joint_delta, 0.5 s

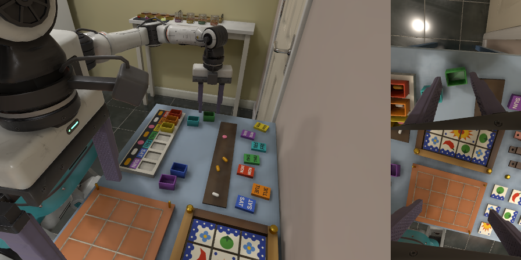R joints 122 52 -83 119 -55 108 -107, 318 -209 224, 0 0 -100, 0 -100 0, 128. L joints 83 66 -75 104 -90 99 -47, 439 353 47, 0 -1 -100, 99 11 0, 55. Torso joints 245. Base. Camera 474 -357 504, -9 78 -62, 99 14 3

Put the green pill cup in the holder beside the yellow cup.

L480502493501486477498500 B500500500
